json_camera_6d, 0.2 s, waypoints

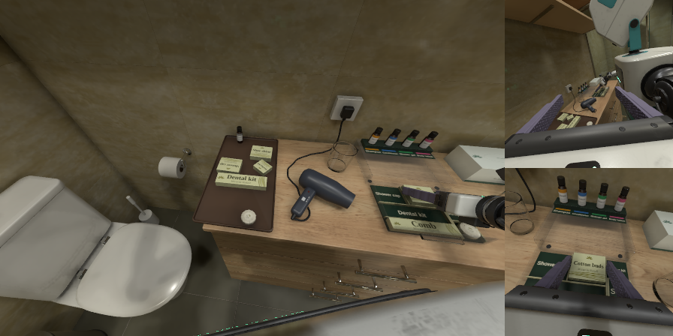R 535 78 539, 10 -7 99, 99 11 -9, 87. L -282 31 115, 94 -21 28, 34 75 -56, 128. Base. Camera 489, 0 -67 -74
{"right": {"position": [0.535, 0.078, 0.539], "rotation": [0.103, -0.991, -0.081, 0.990, 0.110, -0.091], "gripper": 0.087}, "left": {"position": [-0.282, 0.031, 0.115], "rotation": [0.096, -0.625, -0.775, 0.339, 0.752, -0.565], "gripper": 0.128}, "base": [0.000, 0.000, 0.000]}

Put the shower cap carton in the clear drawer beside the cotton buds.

{"right": {"position": [0.528, 0.064, 0.525], "rotation": [0.091, -0.993, -0.080, 0.992, 0.097, -0.080], "gripper": 0.087}, "left": {"position": [-0.281, 0.031, 0.115], "rotation": [0.096, -0.625, -0.775, 0.339, 0.753, -0.565], "gripper": 0.128}, "base": [0.000, 0.000, 0.000]}
